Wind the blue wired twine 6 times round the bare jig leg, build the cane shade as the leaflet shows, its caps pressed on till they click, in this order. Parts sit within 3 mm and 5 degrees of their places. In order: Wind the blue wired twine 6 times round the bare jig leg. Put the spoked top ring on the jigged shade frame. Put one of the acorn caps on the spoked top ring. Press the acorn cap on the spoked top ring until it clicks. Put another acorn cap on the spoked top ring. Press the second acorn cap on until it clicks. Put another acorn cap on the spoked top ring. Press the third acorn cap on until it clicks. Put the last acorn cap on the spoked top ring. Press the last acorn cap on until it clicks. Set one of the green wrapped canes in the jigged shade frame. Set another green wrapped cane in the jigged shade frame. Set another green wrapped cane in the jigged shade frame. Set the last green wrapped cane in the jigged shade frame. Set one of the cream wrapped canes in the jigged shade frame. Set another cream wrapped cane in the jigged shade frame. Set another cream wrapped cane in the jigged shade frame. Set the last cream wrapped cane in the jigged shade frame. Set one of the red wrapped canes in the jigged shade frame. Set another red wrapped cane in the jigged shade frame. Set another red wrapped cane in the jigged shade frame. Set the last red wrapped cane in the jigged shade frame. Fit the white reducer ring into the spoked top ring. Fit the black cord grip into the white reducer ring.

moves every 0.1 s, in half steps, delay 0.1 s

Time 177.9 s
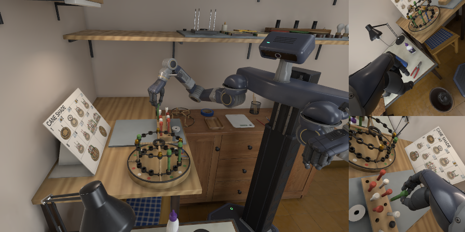C526 R476613508501600500435500424011t515534624i524560626m506558625r490541557l478541552e536614562 L610604372500600500600500494007t515469625i515438625m506456574r490459566l479461559e686610360

R493466410499496502500m500495498r499501499l500501499
R497466405499496502500
R498466403500494500500
R498464403500494500500r500502499e450456451
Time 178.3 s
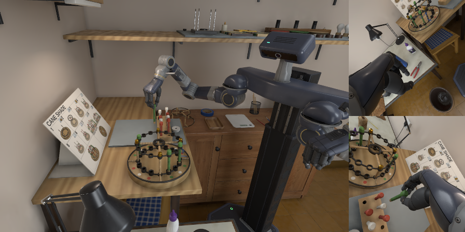C526 R474606487500600500438500421011t515534624i524561626m506558625r490542556l478542551e524606553 L610604372500600500600500494007t515469625i515438625m506456574r490459566l479461559e686610360

R498464403499496502500e456454451
R497464405499496502500
R499468412500494500500
R498472425
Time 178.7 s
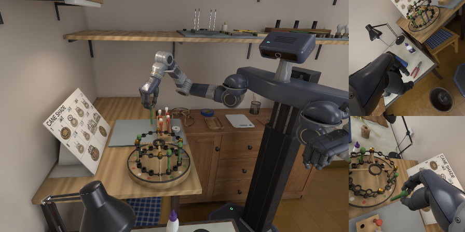C526 R473598466500600501441501419011t515534624i524561626m506558625r490543556l478542551e514596540 L610604372500600500600500494007t515469625i515438625m506456574r490459566l479461559e687610360

R500488449497498501500
R501502475497498501500
R500504494
R502500501
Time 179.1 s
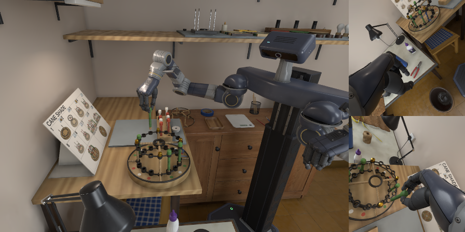C526 R473597458500600500442500418011t515534624i524561626m506558625r490543556l478542551e512594535 L610604372500600500600500494007t515469625i515438625m506456574r490459566l479461559e687610360

hold
hold
R502508505496500500500
R502518507492500499500
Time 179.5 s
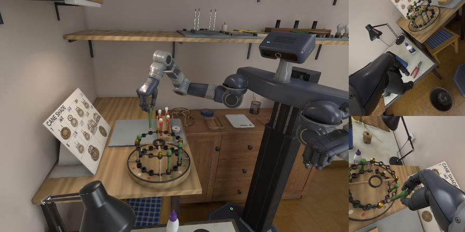C526 R473598458500600498442499418011t515534624i524561626m506558625r490543556l478542551e512596535 L610604372500600500600500494007t515469625i515438625m506456574r490459566l479461559e687610360

R502526507494500500500
R503532503e509522516
R504548501
R502562501
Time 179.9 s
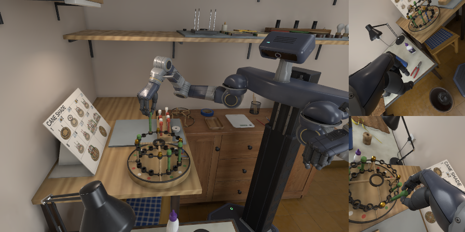C526 R473606459500600496442497418011t515534624i524561626m506558625r490543556l478542551e514602539 L610604372500600500600500494007t515469625i515438625m506456574r490459566l479461559e687610360

R501568503t500512496i498492497
R502566501
R502550501
R501534503
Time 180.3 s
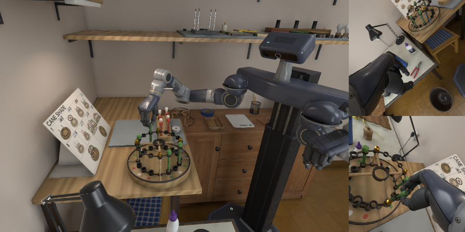C526 R473620458500600496442497418011t514533624i523560625m506558625r490543556l478542551e516612540 L610604372500600500600500494007t515469625i515438625m506456574r490459566l479461559e686610360

R502528501e508514507
R502524501
R502514501
hold
